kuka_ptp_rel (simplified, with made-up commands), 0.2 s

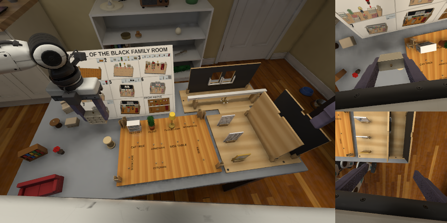R joints -6 97 24 118 -74 103 -151, 330 -410 288, 0 0 -100, 5 -100 0, 128. L joints 95 59 -104 111 89 -80 57, 426 277 131, 0 0 -100, 9 -100 0, 61. Torso joints 386. Base. Head 2 54. Camera 143 3 566, 59 2 -81, 3 -100 0

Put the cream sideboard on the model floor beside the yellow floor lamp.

R: PTP_REL {A1 0.10, A2 0.71, A3 0.33, A4 -0.41, A5 0.75, A6 0.12, A7 -0.11}
L: PTP_REL {A1 2.17, A2 -8.84, A3 -0.07, A4 -1.44, A5 2.52, A6 -0.70, A7 7.83}
L: GRIP(57.5)
SET_torso({t1 -4.7})
